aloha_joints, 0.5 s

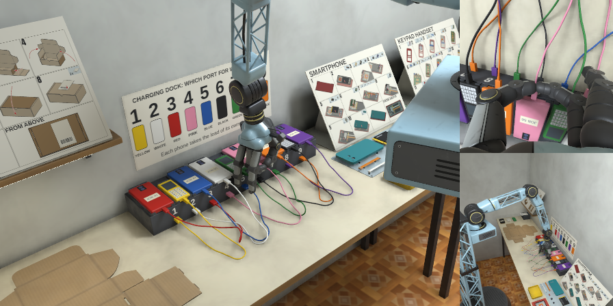R joints 11 70 -11 93 5 19 -98, 668 -259 73, -6 -15 -99, 20 97 -16, 0, tips 0 -11 159, 30 95 176, 0 7 162, -30 95 176. Torso joints 793. Base. Camera 17 808 822, 52 -71 -48, -83 -55 -8
[0.184, 1.219, -0.200, 1.626, 0.095, 0.330, -1.709, 0.00, 0.000, -0.011, 0.159, 0.030, 0.095, 0.176, 0.000, 0.007, 0.162, -0.030, 0.095, 0.176, 0.793, 0.000, 0.000, 0.000]

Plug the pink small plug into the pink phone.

[0.391, 1.212, -0.036, 1.587, 0.210, 0.389, -2.006, 0.00, 0.000, 0.003, 0.150, 0.030, 0.095, 0.176, 0.000, -0.016, 0.145, -0.030, 0.095, 0.176, 0.794, 0.000, 0.000, -0.001]
